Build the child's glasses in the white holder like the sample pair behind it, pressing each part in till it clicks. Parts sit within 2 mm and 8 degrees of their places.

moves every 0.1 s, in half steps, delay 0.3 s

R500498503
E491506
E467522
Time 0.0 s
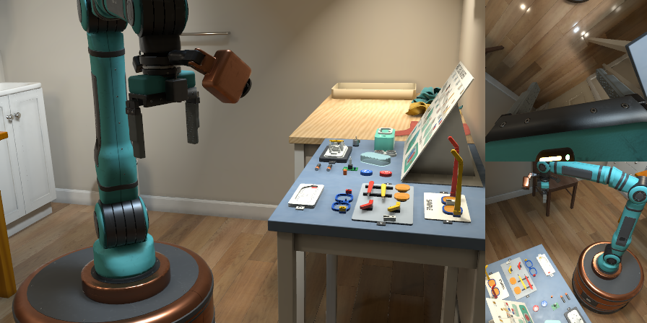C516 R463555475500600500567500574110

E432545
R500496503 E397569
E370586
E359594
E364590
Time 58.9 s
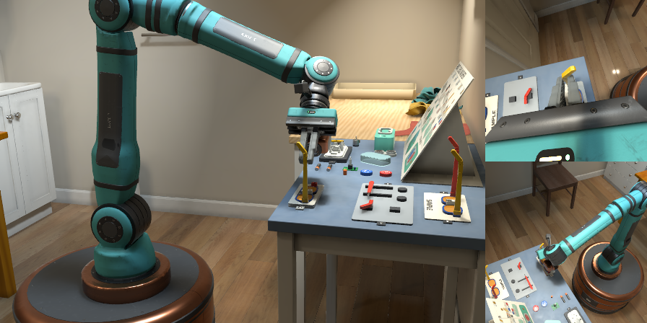C516 R531580536478571433405500531008

R499500503
R503488516
R510476530502500499500
R526470540513498496500
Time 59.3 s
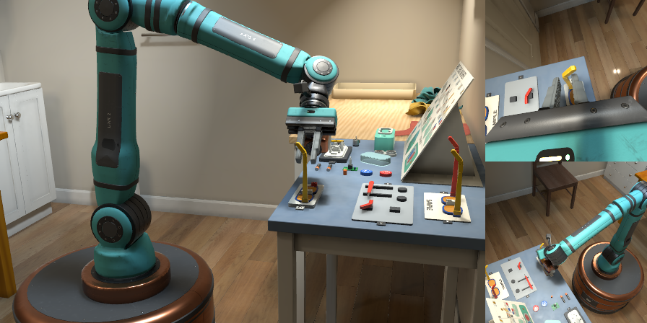C516 R531580536478571433405501531022

R542472537527498491500
R552484523538500488500
R553496508544500486500
R552506500548500485500
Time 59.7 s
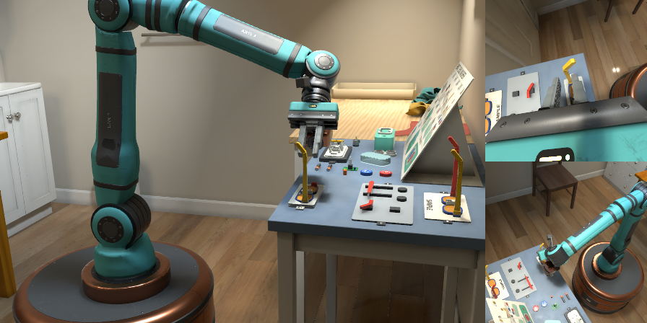C516 R533577541479573435405500531022

R548512499548500485500
R545514504548500485500
R544518507548500485500
R542520512548500485500
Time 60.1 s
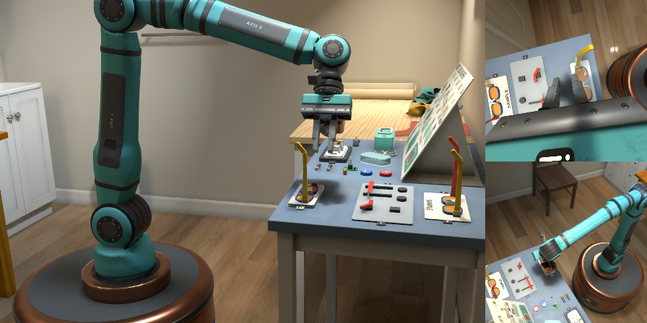C516 R542577543485588455405500531022

R541522516547500483500
R538524521547500483500
R539526523547500483500
R538528526548500485500
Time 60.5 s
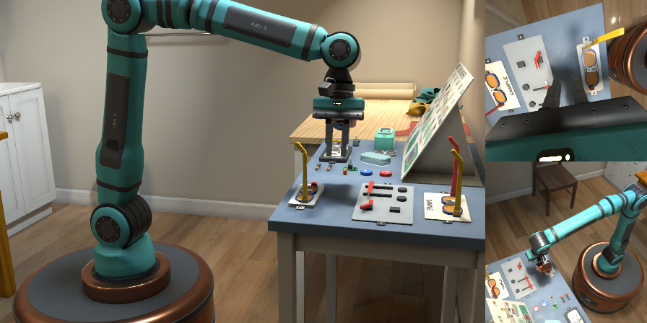C516 R550580544493598480405500531022

R538528526548500485500
R538528526548500485500
R537526524548500485500
R537526524548500485500
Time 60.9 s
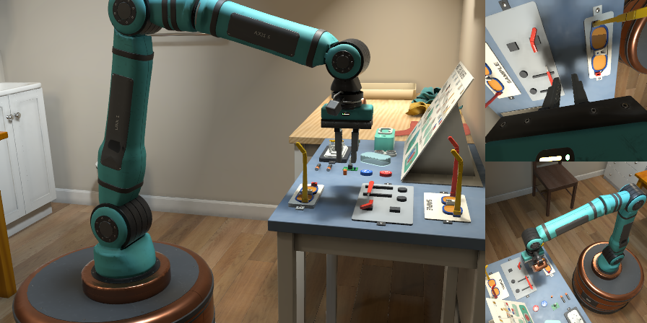C516 R556585548502600507405500531022

R538526526548500485500
R538528526547500483500
R538528526545500483500
R535528523546500485500
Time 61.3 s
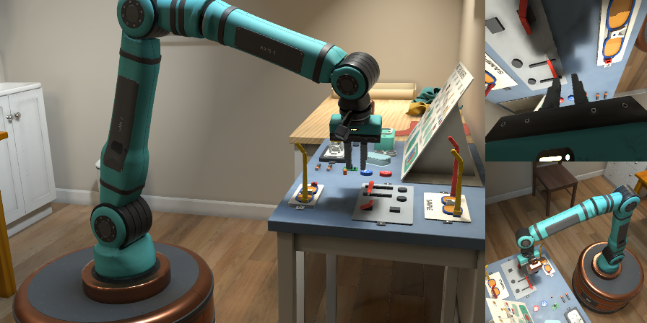C516 R563589552510594533405500531022

R534526521544500486500
R527522519536500488500
R519516515526500490500
R509508510515500495500
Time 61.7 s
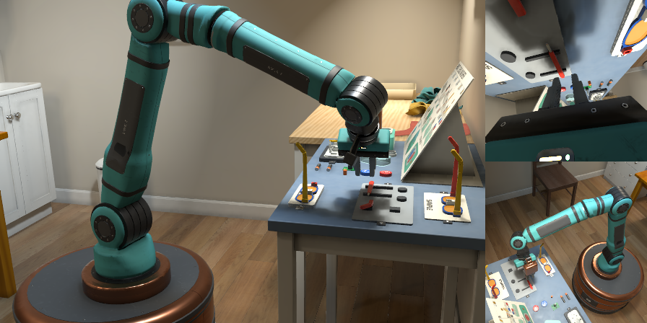C516 R569594556518581556405500531022

R503502503508500498500
hold
hold
hold
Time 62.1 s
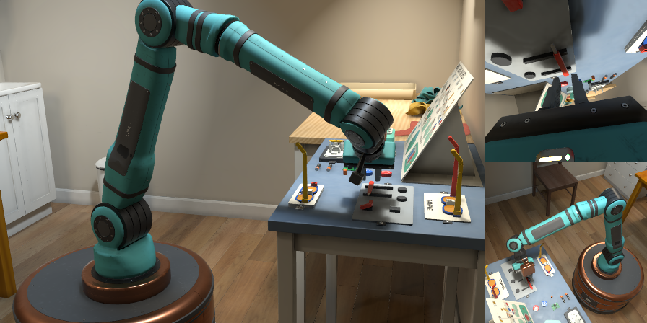C516 R573597558522571567405500531022

R498508501
R496518501
R496526501
R498526501
R498516501
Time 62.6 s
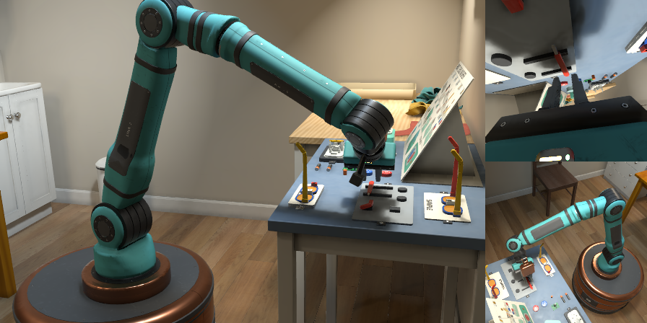C516 R573598558522571567405500531022

hold
hold
hold
R497498499500500500478
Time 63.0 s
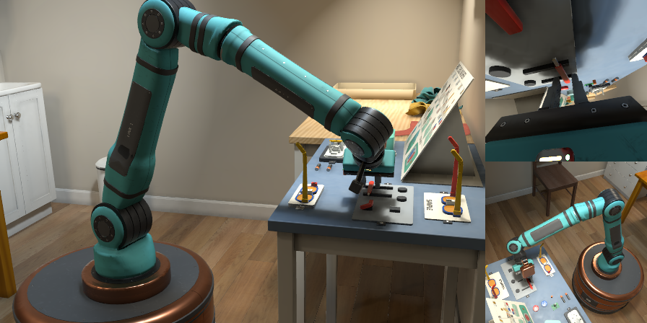C516 R573602558522571567405500531022

hold
hold
hold
R498494501
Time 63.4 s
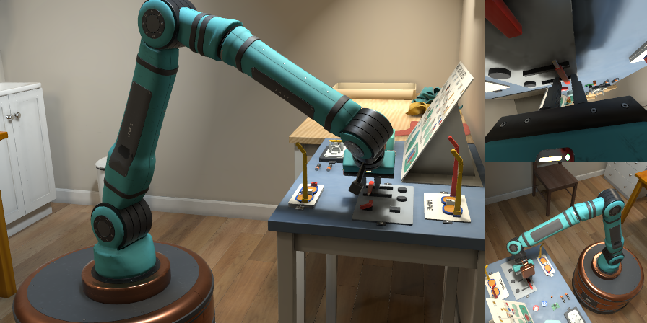C516 R573602558522571567405500531010

R498478501498500501500
R494460502494500502500
R487446506482500504500
R478444509471500507500
R471452514462500512500
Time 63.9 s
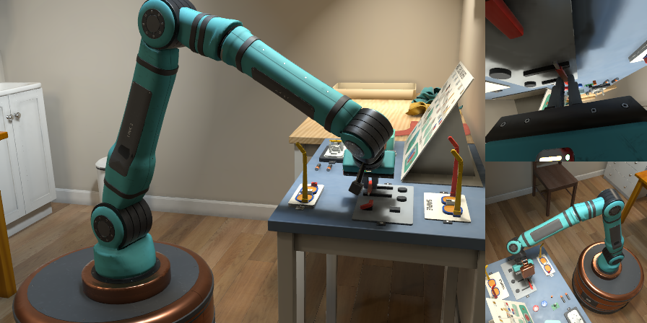C516 R573602558521571567405500531009

R468464512456500514500
R466476513454500515500
R466482511452500515500
R466484513452500515500
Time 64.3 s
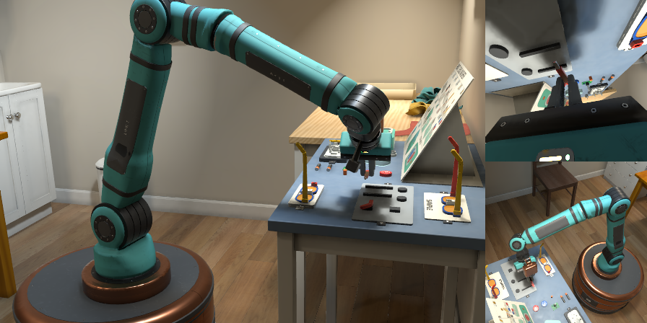C516 R570594559519580558405500531009

R466482513452500515500
R466484513454500515500
R466484511454500515500
R463488510454500515500
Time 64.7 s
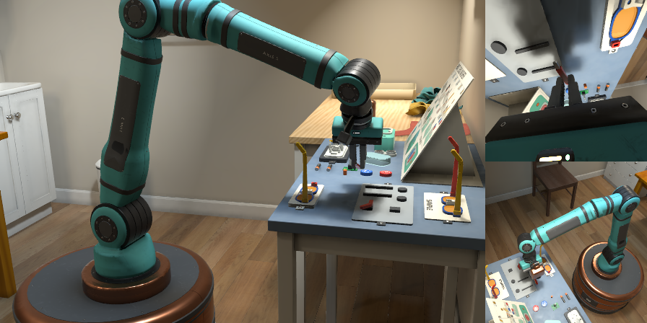C516 R565591561511593535405500531009

R463488508454500515500
R463492508452500515500
R463494508452500515500
R462496506452500515500
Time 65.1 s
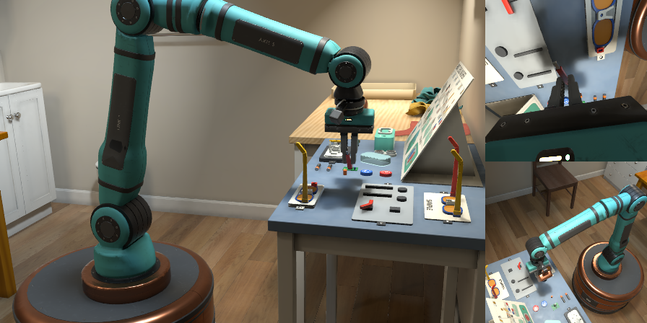C516 R560589563503600510405500531009

R459498505454500515500
R459500503454500515500
R458502501454500515500
R458506499454500515500
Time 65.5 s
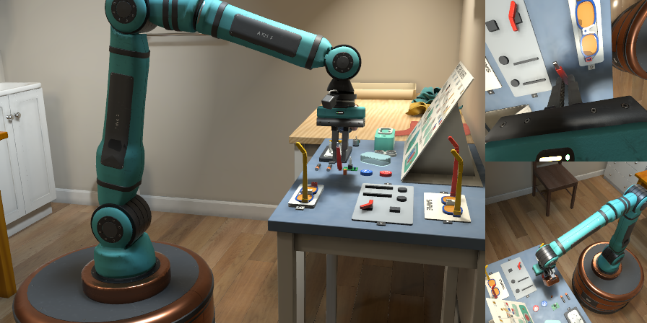C516 R554588565494598483405500531009

R458508499454500515500
R458508499454500515500
R460508500458500512500
R466504498465500509500
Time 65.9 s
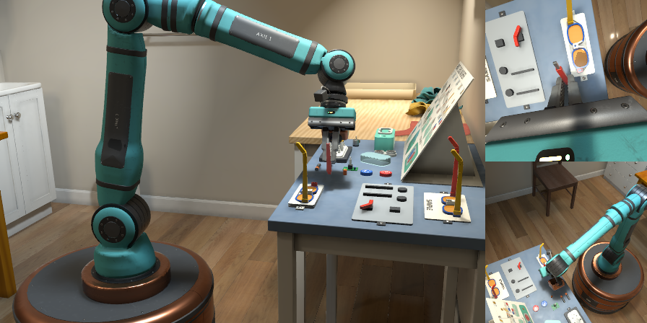C516 R547589565486590458405500531009

R474502498475500508500
R485500499485500505500
hold
hold
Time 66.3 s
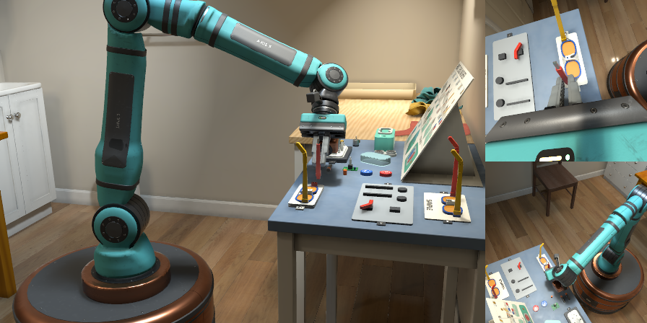C516 R541590565480576438405500531009

hold
hold
hold
R496502501
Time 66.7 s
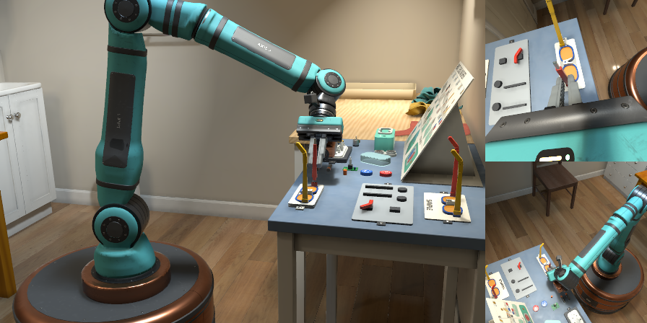C516 R540591565478571433405500531009

R496506501
R496508501
R497508499
R497510499
R497512499
hold
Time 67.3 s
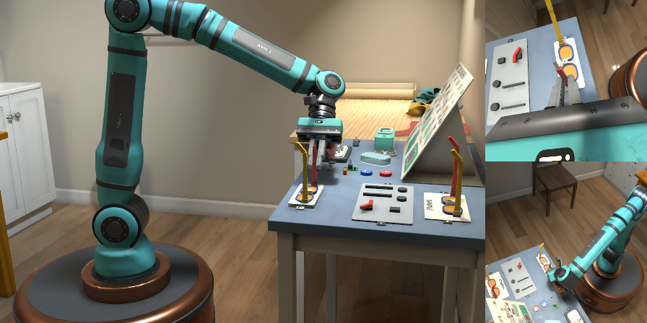C516 R539592565479571433405500531009

R498504501
hold
hold
R497506499501500497500
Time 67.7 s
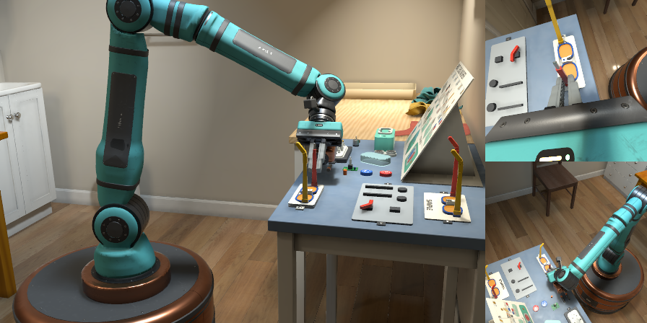C516 R539594565478571433405500531009

R497514499503500497500
R497520499
R497526497506500498500
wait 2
R497514499
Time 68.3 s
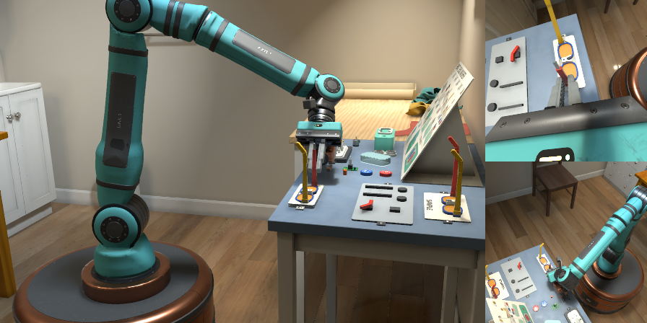C516 R539594565479571432405501531009

R497506499502500499500
R498504501
R498504501502500499500
hold
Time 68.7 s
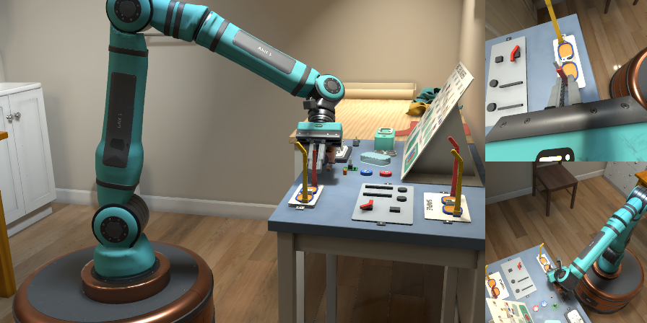C516 R539594564479571433405501531009

hold
hold
R498498501
R498494501500500500500
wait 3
R498496501499500498511
R498498501
hold
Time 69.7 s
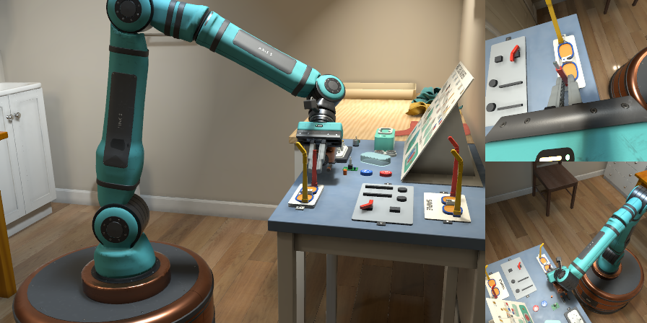C516 R539594564479571433405500531009

R499498503
R503488516
R510476530504500499500
R527466539513500496500
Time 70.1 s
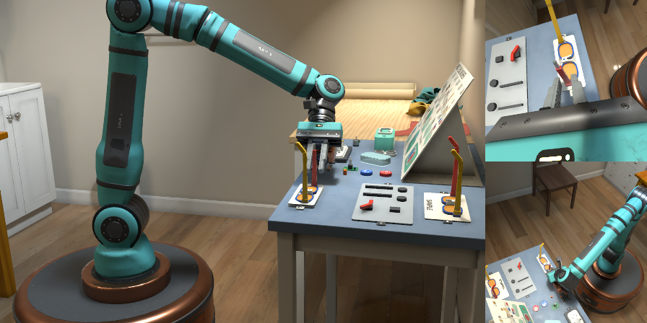C516 R540594565479571432405501531020

R543464536527500491500
R555472520538500488500
R556482503544500486500
R552492485546500485500
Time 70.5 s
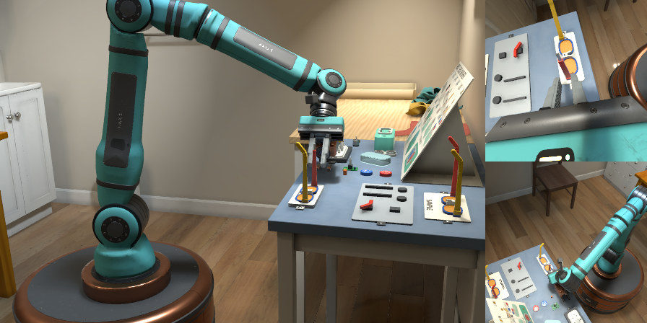C516 R542591569480573435405501531020

R544496475548500485500
R538500467548500484500
R531500460548500484500
R525502454548500484500
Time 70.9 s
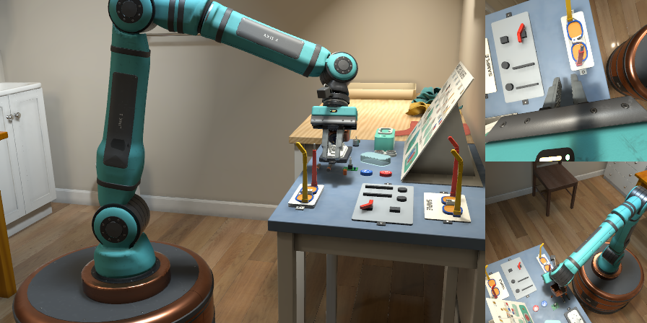C516 R552588570486588455405501531020

R521504449547500483500
R517506444545500483500
R515508443545500483500
R514508441546500485500
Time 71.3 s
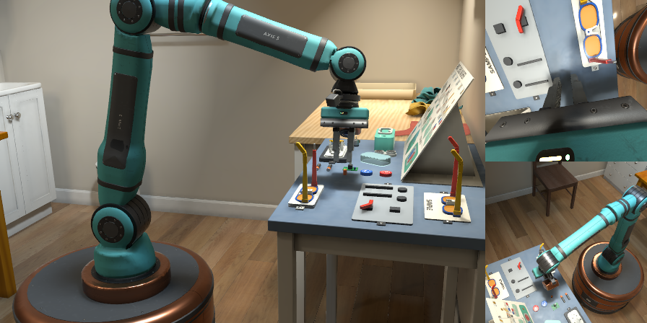C516 R557589563493598480405500531020

R514508441547500484500
R514506441547500484500
R514506441547500484500
R512508441546500485500
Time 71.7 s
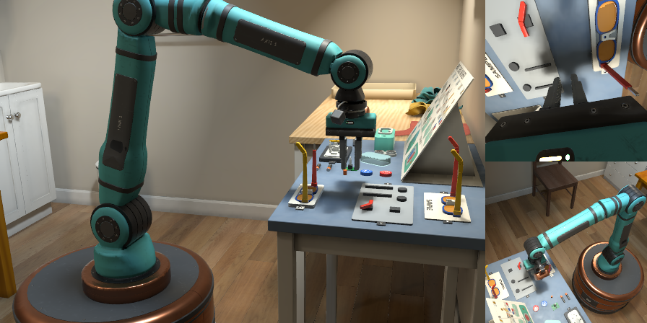C516 R560591554502600506405500531020

R512508441546500485500
R513510443547500484500
R513512443547500484500
R514514445546500485500
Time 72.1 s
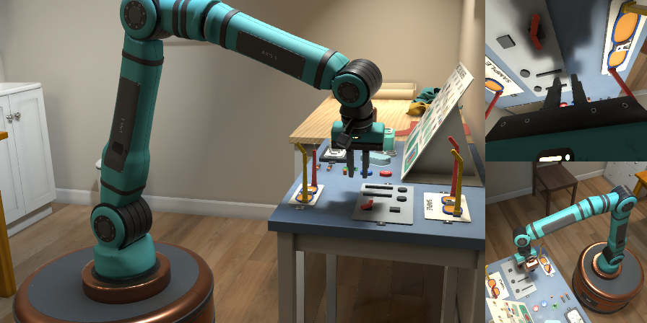C516 R563592544511594532405500531020

R513516449542500486500
R510516461534500489500
R506514473526500489500
R502508487
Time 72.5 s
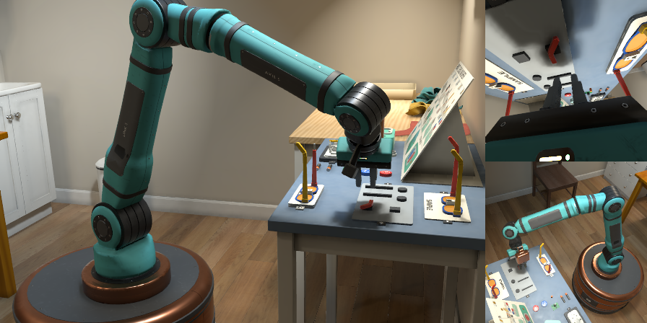C516 R565595535518581556405500531020

R501502496508500498500
R499498498502500499500
hold
R498498501
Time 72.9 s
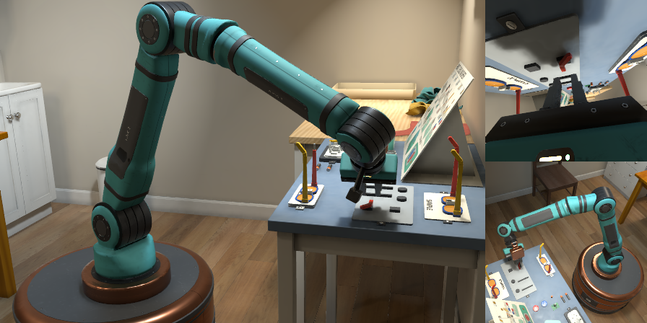C516 R566597530522571567405500531020

hold
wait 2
R499498503
hold
hold
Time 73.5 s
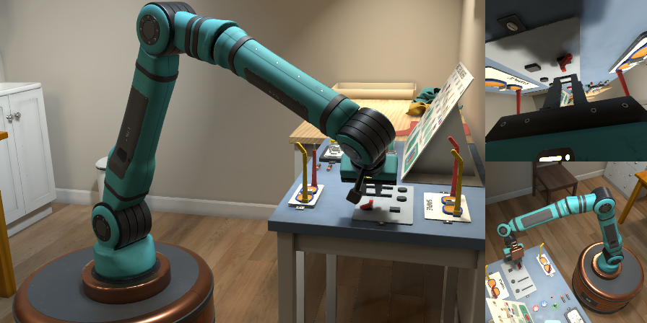C516 R566597530522571567405500531020

R499508503
R498518501
R498526501
R500526500500498500500
R500518500
hold
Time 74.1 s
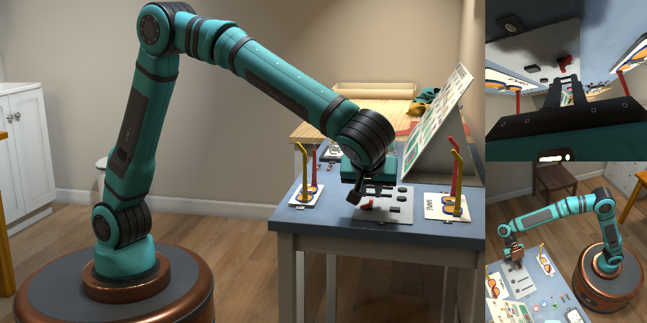C516 R566598530522571567405500531020

hold
hold
hold
hold
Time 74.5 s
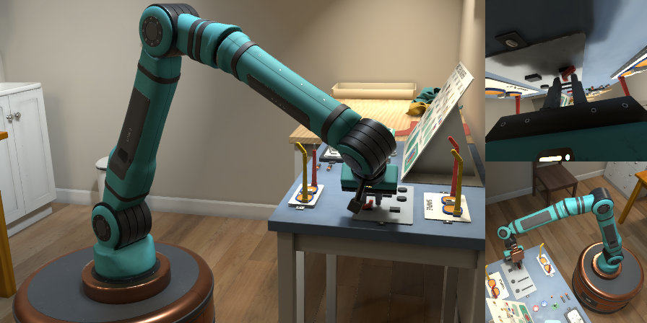C516 R567602530522571567405500530020

hold
R497496499
hold
hold
R498498501500500500480
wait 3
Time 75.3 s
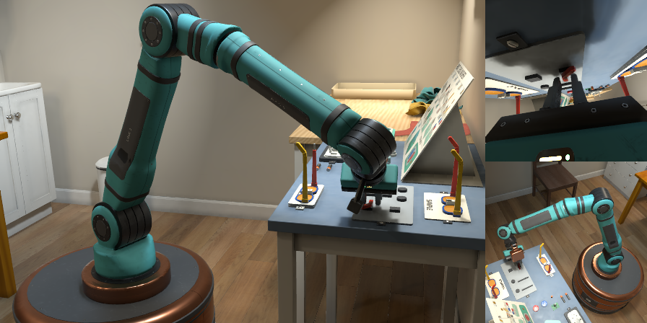C516 R566602530522571567405500530020

R499488503
R499468503498500501500
R497446509490500503500
R493432523479500507500
R487434538468500510500
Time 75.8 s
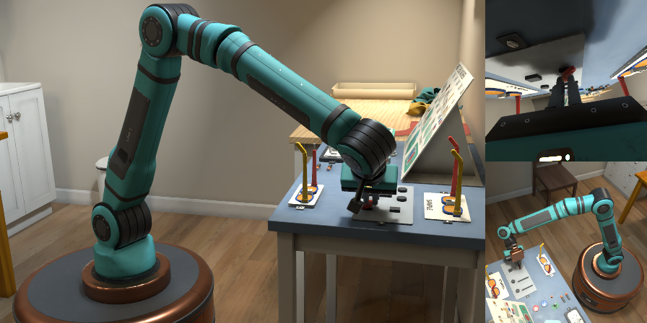C516 R566602530522571567405500530008

R485442547458500513500
R482456550454500515500
R484464549452500515500
R482466550452500515500
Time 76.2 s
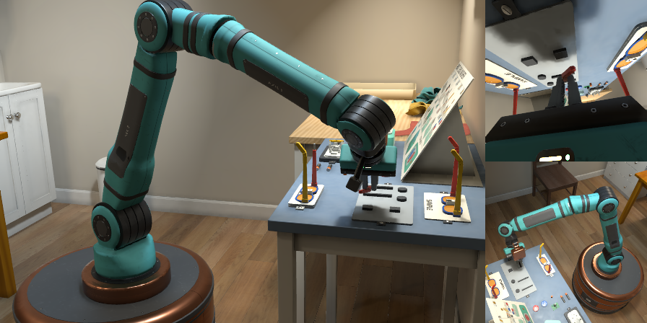C516 R566593533519577561405500530008

R482464550452500515500
R482464550454500515500
R484464547454500515500
R484466547454500515500
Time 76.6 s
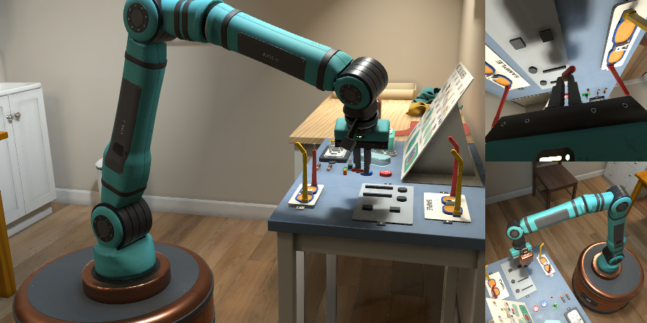C516 R563587541512591539405500531008

R484466547452500515500
R482466550452500513500
R482464550454500513500
R480466549454500513500
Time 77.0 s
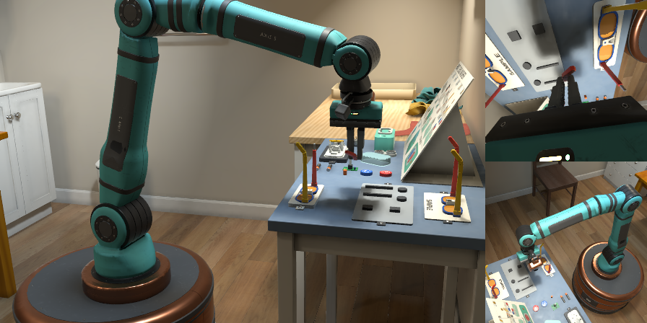C516 R561581549504599513405499531008

R479468547454500515500
R474474542454500515500
R467478536454500515500
R459486528454500515500
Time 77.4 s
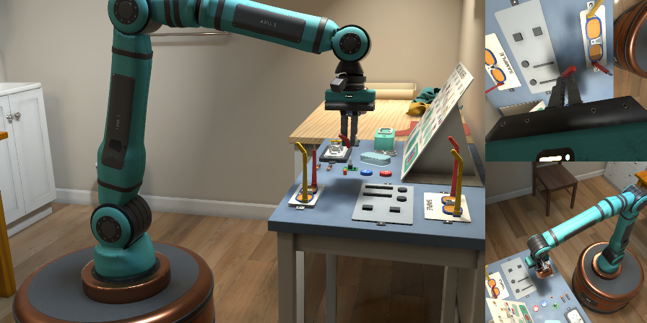C516 R558576557496599486405500531008

R450492520452500515500
R441502513454500515500
R435508506454500515500
R437512501462500512500
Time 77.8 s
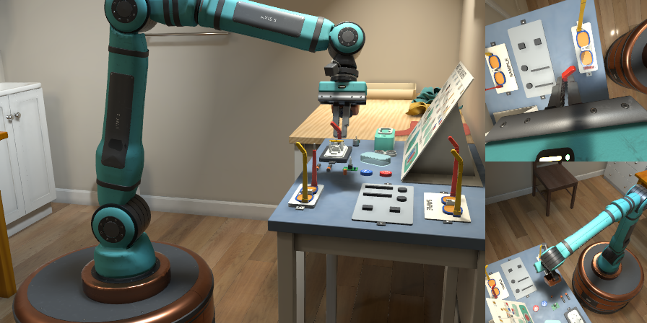C516 R554573563488591461405500531008

R447510498470500510500
R464506499479500507500
hold
R491500499
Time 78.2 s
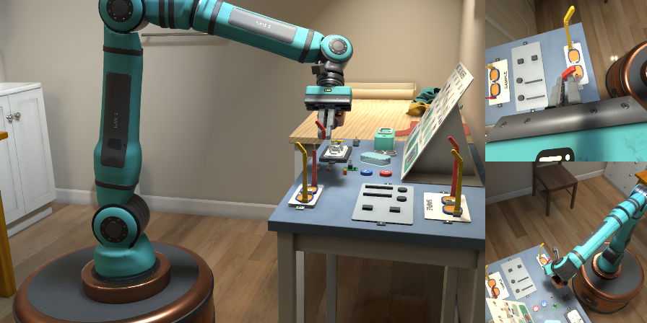C516 R544574565481577439405500530008

hold
hold
hold
hold
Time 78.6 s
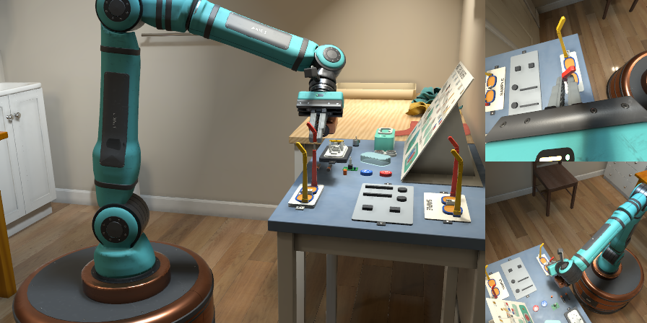C516 R540575565479571432405500530008

hold
hold
R496498499
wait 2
R496500501
R498502501
R498504501
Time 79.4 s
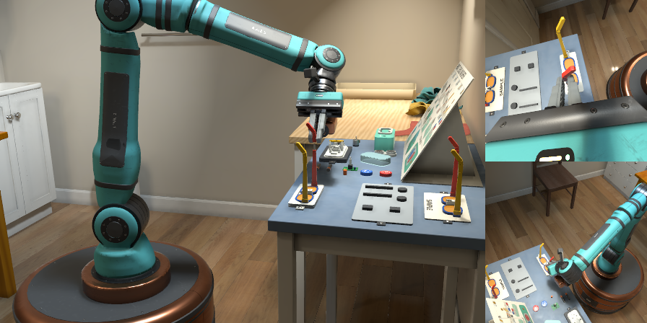C516 R539575564479571433405500530008

R498506501
R498510501
R496512501
hold
R497504499
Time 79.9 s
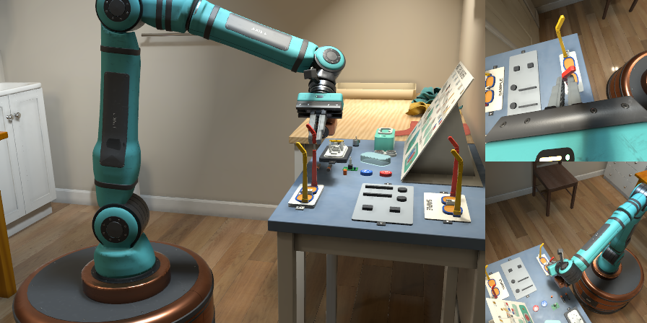C516 R539576565478571433405500530008

hold
hold
hold
R496504501
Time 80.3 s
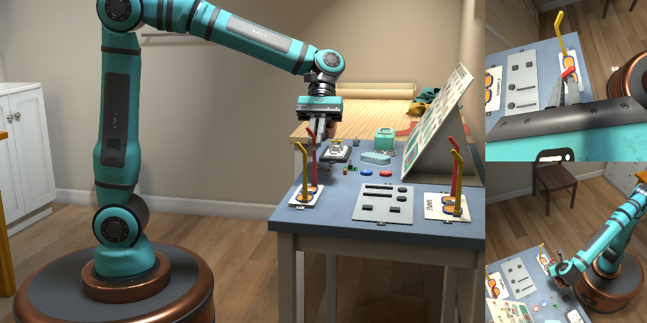C516 R539578565478571433405500530008

R496510501
R498518501502500499500
R497522499504500499500
R497522497
R495524497506500498500
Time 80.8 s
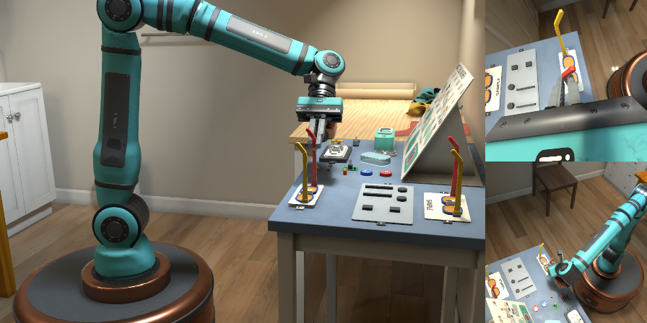C516 R539579565479571433405500530008

R497526497
R497524497
R497514497504500501500
R497506499503500501500
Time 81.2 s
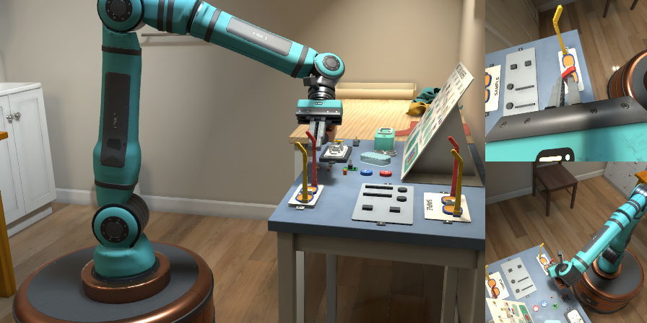C516 R539580565479571432405501530008

R496502499
hold
hold
hold
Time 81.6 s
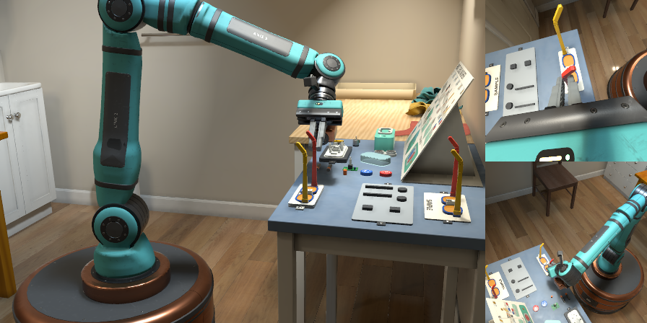C516 R540580565479571432405500530008

hold
R497498499500500500500
R497494499
R496494501498500501500
R496494501
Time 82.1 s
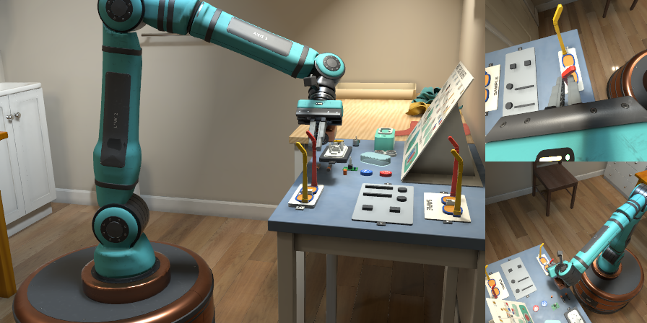C516 R539580565479571433405500530008

hold
hold
R497496499500500500540
R497498499500500500540
